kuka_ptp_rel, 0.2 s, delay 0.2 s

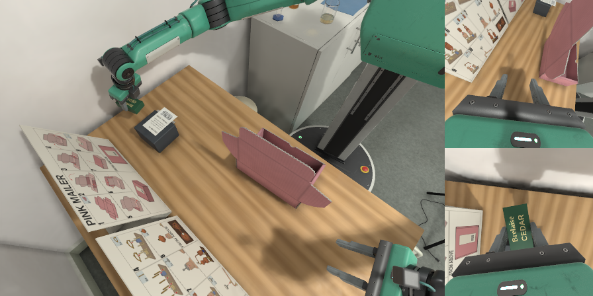R joints 39 63 -30 64 49 -85 72, 578 -753 128, 5 -31 -95, -99 -13 -1, 50. L joints 80 36 -90 85 117 -50 -51, 667 54 215, 4 -71 -70, -100 -7 2, 50. Torso joints 709. Base. Camera 823 -104 770, -37 -33 -87, -58 81 -6

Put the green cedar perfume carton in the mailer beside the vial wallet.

R: PTP_REL {A1 -0.97, A2 0.92, A3 0.43, A4 1.54, A5 0.63, A6 -0.08, A7 0.71}
R: GRIP(44.8)
L: PTP_REL {A1 0.26, A2 0.70, A3 -0.10, A4 1.31, A5 -0.34, A6 0.42, A7 0.59}
SET_base({forward -15.2, left 7.8, turn_left -1.04})
